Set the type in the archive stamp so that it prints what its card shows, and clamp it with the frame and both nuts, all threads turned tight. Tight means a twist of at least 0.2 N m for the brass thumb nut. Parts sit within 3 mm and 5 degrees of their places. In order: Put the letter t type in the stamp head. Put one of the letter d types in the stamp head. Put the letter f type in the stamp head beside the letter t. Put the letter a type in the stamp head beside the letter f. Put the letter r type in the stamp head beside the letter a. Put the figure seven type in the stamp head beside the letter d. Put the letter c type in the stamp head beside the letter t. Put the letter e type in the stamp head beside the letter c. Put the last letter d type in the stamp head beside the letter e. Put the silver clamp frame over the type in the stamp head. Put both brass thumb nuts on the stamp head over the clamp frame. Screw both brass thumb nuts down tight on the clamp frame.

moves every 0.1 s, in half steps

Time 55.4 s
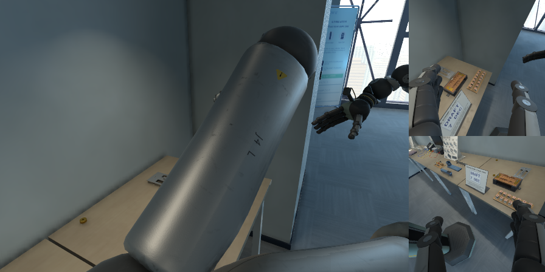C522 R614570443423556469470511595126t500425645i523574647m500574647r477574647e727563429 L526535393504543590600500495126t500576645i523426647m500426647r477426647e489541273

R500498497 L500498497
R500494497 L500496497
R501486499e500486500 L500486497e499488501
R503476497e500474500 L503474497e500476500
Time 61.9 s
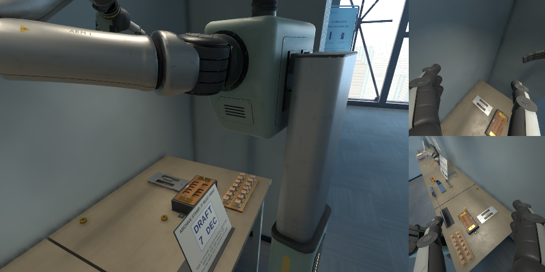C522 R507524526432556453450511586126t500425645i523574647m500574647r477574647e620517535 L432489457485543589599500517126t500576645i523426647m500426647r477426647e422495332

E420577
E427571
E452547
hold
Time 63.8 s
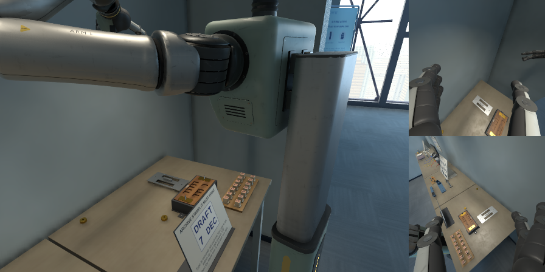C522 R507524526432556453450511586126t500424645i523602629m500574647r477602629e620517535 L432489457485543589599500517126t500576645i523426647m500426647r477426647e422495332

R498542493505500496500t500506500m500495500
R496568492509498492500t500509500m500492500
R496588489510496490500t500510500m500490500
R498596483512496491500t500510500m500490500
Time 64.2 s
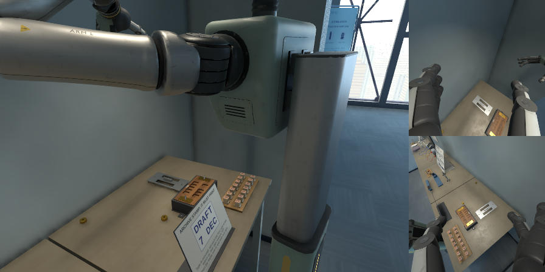C522 R506535525435561455450510586117t500432645i523603629m500566647r477603629e620519535 L432489457485543589599500517126t500576645i523426647m500426647r477426647e422495332

R503598480513496490500t500508500m500490500
R509596474513494490500t500507499m500490499e503494500
R513594470513492490500t500506499m500489499
R515592466513490490500t500506500m500490500
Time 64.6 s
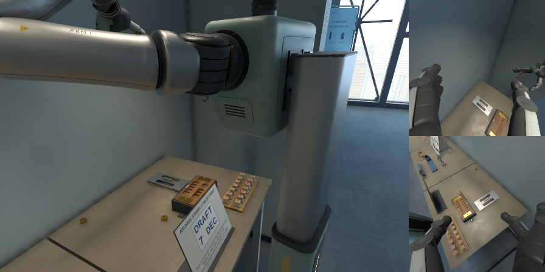C522 R507557521441569458446506584094t500441645i523603629m500553647r477603629e621520534 L432489457485543589599500517126t500576645i523426647m500426647r477426647e422495332

R521594463511490488500t500507500m500495500e495500504
R523588460513488490500t500508500m500497500e493528500
R525584457512486491500t500501500i500500501m500494500r500500501
R532582451512486491500t500511500i500496504m500476497r500496504
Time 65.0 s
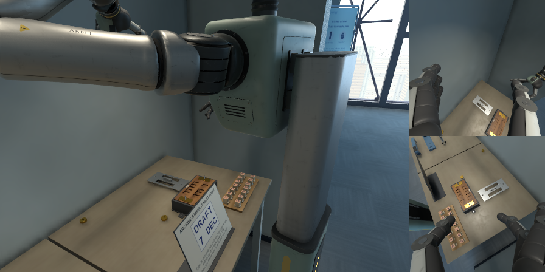C522 R511580512452578460439503579079t500448645i523603629m500545646r477603629e620523535 L432489457485543589599500517126t500576645i523426647m500426647r477426647e422495332

R535580447512484491500t500500499i500499501m500501500r500499501
R538574443512482491500t500502500m500507501e492530497
R540570440512482491500t500503500i500502498m500510501r500502498
R544566438510480493500t500502500m500505500
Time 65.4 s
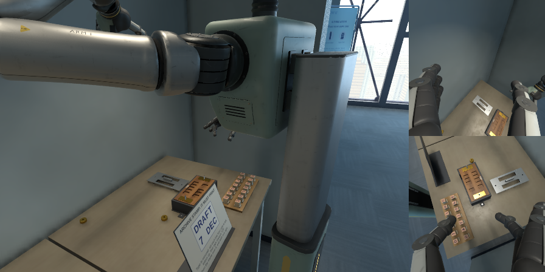C522 R519597500462584461429501571074t500451645i523601631m500543647r477601631e619529533 L432489457485543589599500517126t500576645i523426647m500426647r477426647e422495332

R547564435510478493500
R549560432510478493500i500503497r500503497
R549556432509478494500
R552556431506476495500
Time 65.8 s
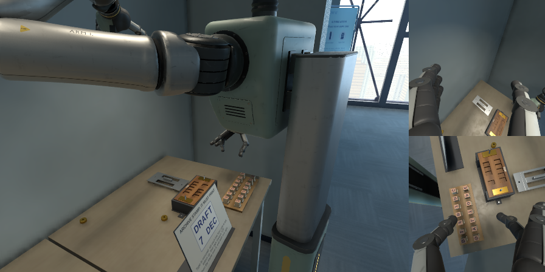C522 R529611486473589462418500558074t500453645i523601631m500545647r477601631e619538530 L432489457485543589599500517126t500576645i523426647m500426647r477426647e422495332

R550554435506476495500
R541550446505482496500
R527540465504488498500
R516530482
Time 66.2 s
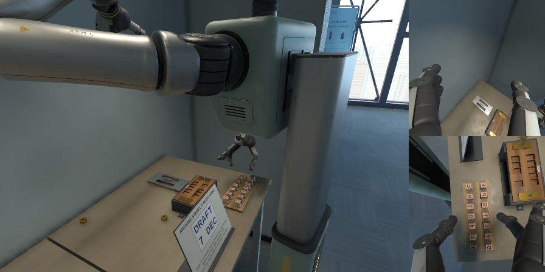C522 R538622475481591462411500546075t500453645i523601631m500545647r477601631e620545525 L432489457485543589599500517126t500576645i523426647m500426647r477426647e422495332

R505518494
R500508500
hold
hold
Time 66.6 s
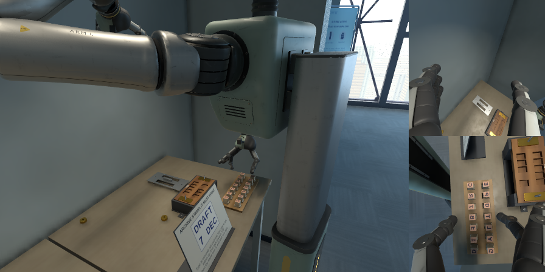C522 R538625474481591462411500545075t500453645i523601631m500545647r477601631e621547524 L432489457485543589599500517126t500576645i523426647m500426647r477426647e422495332

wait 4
R504498498
hold
hold
hold
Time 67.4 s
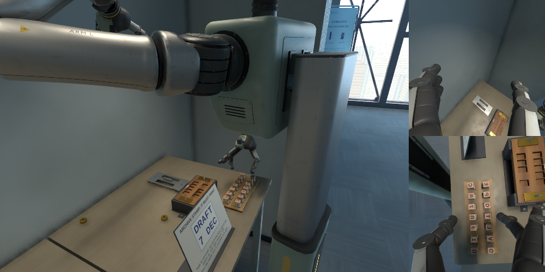C522 R539625474481591462411500545075t500453645i523601631m500545647r477601631e621547524 L432489457485543589599500517126t500576645i523426647m500426647r477426647e422495332

R499500502505482506500t500503500i500502498m500496500r500502498
R495500504512462514500t500506500m500493500
R493502502518442519500t500509500m500490500
R494502501523428523500t500511500m500489500
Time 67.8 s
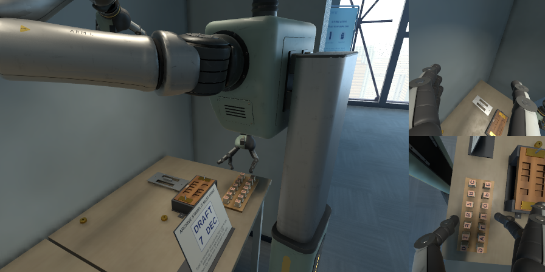C522 R538625475483592465403490521064t500458645i523600631m500539647r477600631e618549524 L432489457485543589599500517126t500576645i523426647m500426647r477426647e422495332

R496502502525420524500t500511500m500489500e468514513
R497504500524418521500t500511500m500495500e459502527
R498504503523418520500t500505500m500495500e457496530
R498504503521418519500t500501500m500499500e455496529
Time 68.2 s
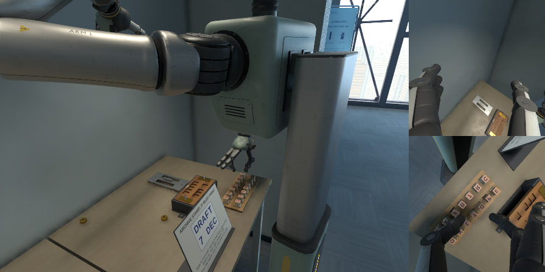C522 R536626475487595473412476459044t500469645i523600631m500530647r477600631e611550528 L432489457485543589599500517126t500576645i523426647m500426647r477426647e422495332

R499504502522416517500t500507498i500501499m500488497r500501499e450494530
R497504500521416516500t500502500i500503498m500499500r500503498e447496527
R496506502518418513500t500506499i500502498m500494499r500502498e444492528
R497508500519416512500t500499500i500503497m500503501r500503497e437488530
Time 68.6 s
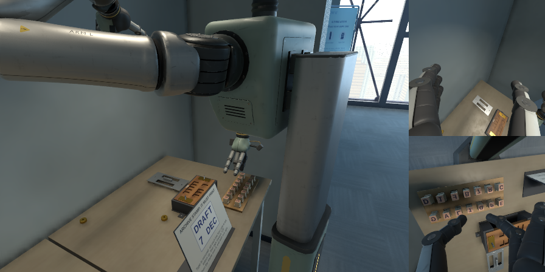C522 R536627476490598480456478413035t500472645i523601631m500525646r477601631e600549535 L432489457485543589599500517126t500576645i523426647m500426647r477426647e422495332

R497506500517416510500t500499500e431484528
R499506502517416508500i500501499r500501499e431486525
R498508503516416505500e425488523
R497510500515416504500e417480523
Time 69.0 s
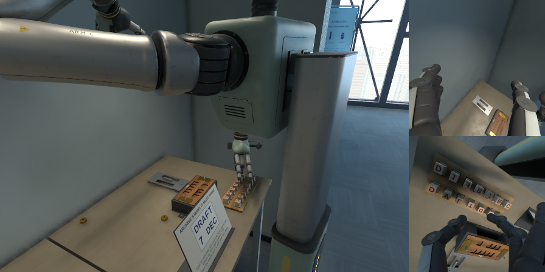C522 R534629477494599489519490402037t500472645i523603629m500526646r477603629e585546540 L432489457485543589599500517126t500576645i523426647m500426647r477426647e422495332

R499512502513416502500e418478518
R498514503513416500500e414476515
R498520503511416498500e416484504
R496526505511420498500e436500494
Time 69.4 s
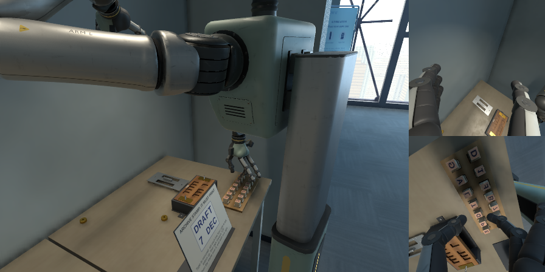C522 R533632478499600496574499432037t500472645i523603629m500527646r477603629e567541543 L432489457485543589599500517126t500576645i523426647m500426647r477426647e422495332

R496542505508444499500e470516490
R496552502503476500500
R500544500500492500500
R502524501
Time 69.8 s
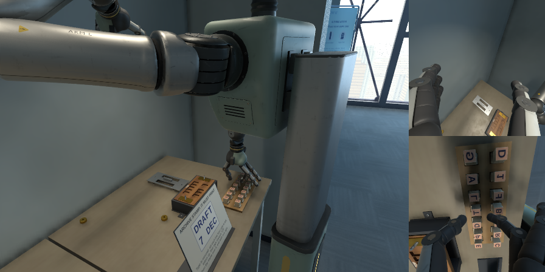C522 R532642478500600500589500454037t500472645i523603629m500527646r477603629e564545541 L432489457485543589599500517126t500576645i523426647m500426647r477426647e422495332

hold
hold
hold
R503500500
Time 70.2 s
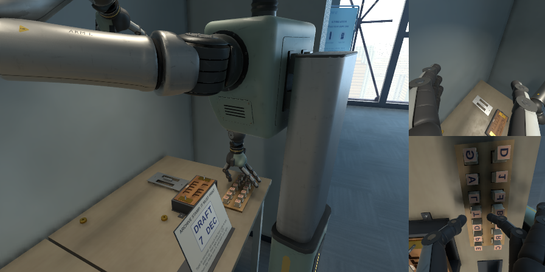C522 R532643479500600500589500454037t500472645i523603629m500527646r477603629e564546541 L432489457485543589599500517126t500576645i523426647m500426647r477426647e422495332

R503500500
hold
hold
R499514502500502500500t500503500m500497500
R498528503t500506500m500494500
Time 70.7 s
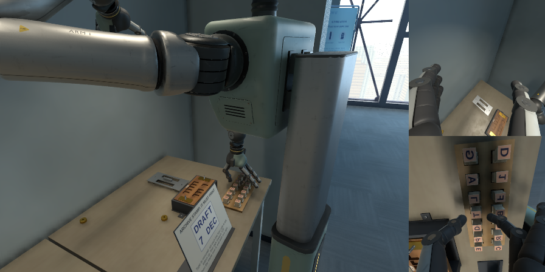C522 R532644479500600500589500454037t500472645i523603629m500527646r477603629e565546541 L432489457485543589599500517126t500576645i523426647m500426647r477426647e422495332

R500528503t500509500m500491500
R503520500t500508500
R503512500t500503500i500499501m500495499r500499501
Ri500501500m500499500r500501500
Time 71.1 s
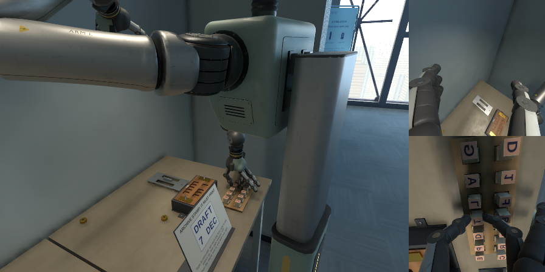C522 R532649479500600500589500454020t500480645i523602629m500518646r477602629e566548540 L432489457485543589599500517126t500576645i523426647m500426647r477426647e422495332

Rt500502500m500497500
R501496498t500501500m500499500
R501486498t500505499i500498502m500493498r500498502
R500468500t500509497i500495504m500487495r500495504
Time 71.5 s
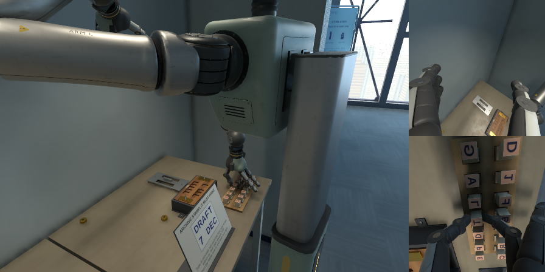C522 R532648479500600500589500454018t500481645i523602630m500516646r477602630e566548540 L432489457485543589599500517126t500576645i523426647m500426647r477426647e422495332

R494442498t500510496i500492506m500485494r500492506
R483422492t500510496i500493505r500493505e443460512
R458426483t500510497i500494505r500494505e391442505
R431438472i500493504r500493504e356432488
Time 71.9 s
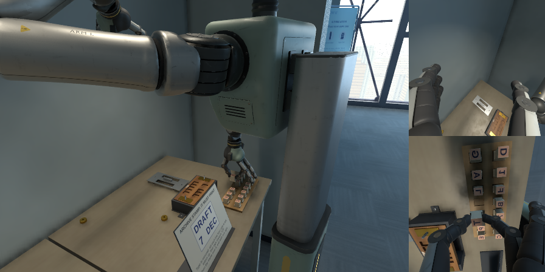C522 R527634477499600499589500453015t500482644i523594636m500515646r477594636e554540542 L432489457485543589599500517126t500576645i523426647m500426647r477426647e422495332

R411454465t500509497i500493504r500493504e352434470
R407468464501498498500i500493504r500493504e369440458
R405478463i500493504r500493504e392454453
R406486462i500493504r500493504e415474450
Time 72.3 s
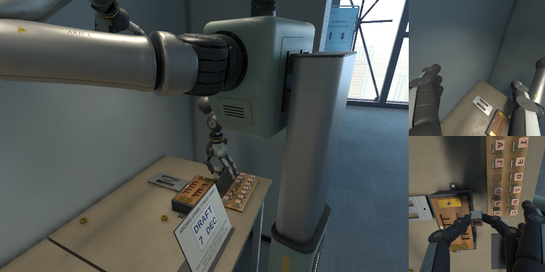C522 R507627470500600500589500454015t500483644i523585642m500515646r477585642e526527534 L431490457485543589599500517126t500576645i523426647m500426647r477426647e422495332

R403492459i500494503r500494503e418470446
R405496463e428472446
R407504464i500497501r500497501
R417510467500498500500
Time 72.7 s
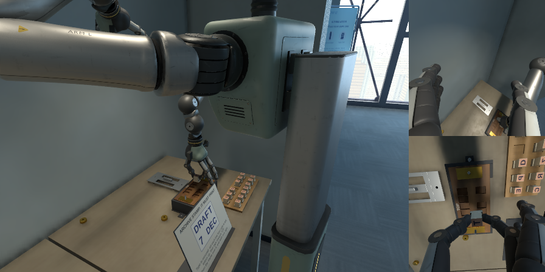C522 R486626461500600500589500454015t500483644i523579644m500515646r477579644e510523522 L432489456485543589599500517126t500576645i523426647m500426647r477426647e422495332

R441512475
R467512487
R488510496
R498508499
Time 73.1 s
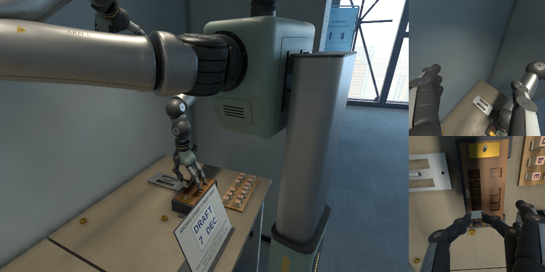C522 R476629458501600500589499455015t500483644i523578645m500515646r477578645e505525516 L431489456485543589599500517126t500576645i523426647m500426647r477426647e422495333

hold
R502502501
hold
hold
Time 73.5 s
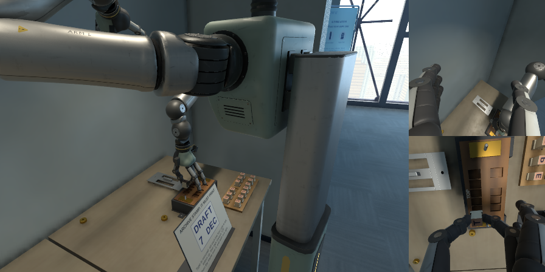C522 R476630458501600500589500455015t500483644i523578645m500515646r477578645e505525516 L432489457485543589599500517126t500576645i523426647m500426647r477426647e422495332

R503498500
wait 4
R504498501
hold
hold
hold
R504500501496502502500
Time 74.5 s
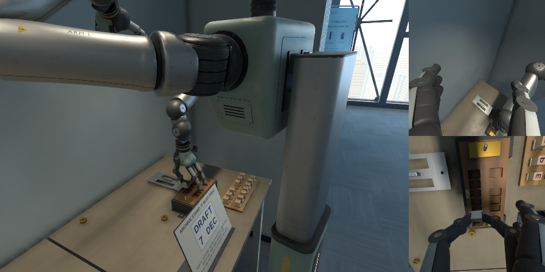C522 R476630458500600500589500455015t500483644i523578645m500515646r477578645e505525516 L432489457485543589599500517126t500576645i523426647m500426647r477426647e422495332

R504502501492504504500
R505502504489504504500
R506502502489502504500
R504504501493502502500
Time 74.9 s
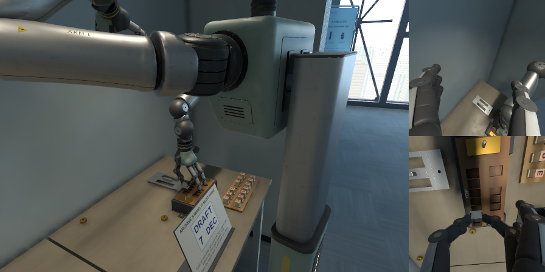C522 R477630458498600493588499453015t500483644i523578645m500515646r477578645e510527521 L432489457485543589599500517126t500576645i523426647m500426647r477426647e422495333

R503506500
R503512500
R503520500
R503520500
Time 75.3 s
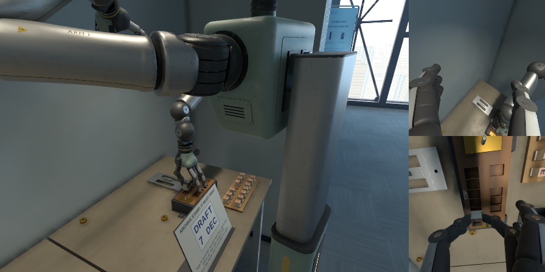C522 R477633458498600492588499452015t500483644i523578645m500515646r477578645e511529521 L431489456485543589599500517126t500576645i523426647m500426647r477426647e422495332

R503514500
R502508501
R501506498
R502506497
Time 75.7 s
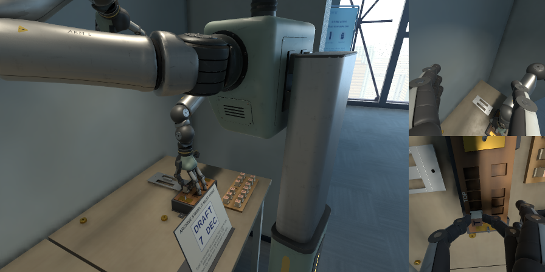C522 R477636458497600492588499452015t500483644i523578645m500515646r477578645e511530520 L432489457485543589599500517126t500576645i523426647m500426647r477426647e422495332

R502506497
R503506500
R502506501
R503504502
